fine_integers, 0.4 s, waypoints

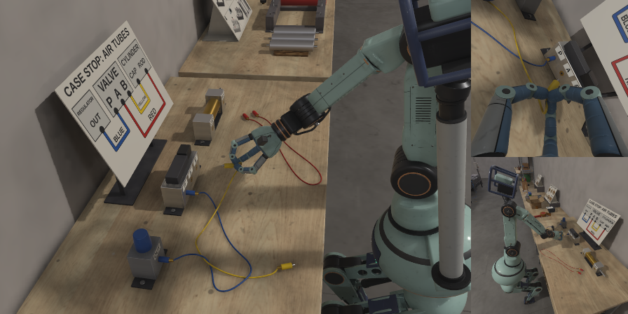R 458 46 93, 77 38 -52, 55 -80 24, 2, tips 0 -10 133, 5 2 129, -8 7 134. Base. Camera 224 961 856, 19 -77 -61, -98 -19 -6
45794,4577,9317,-24808,-9668,-15008,165,0,-1035,13287,468,249,12916,-806,722,13363,0,0,0

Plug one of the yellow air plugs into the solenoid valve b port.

50494,1034,6459,-26666,-3877,-14183,0,0,-96,12641,-251,-142,12399,412,-209,12238,-2,-1,0
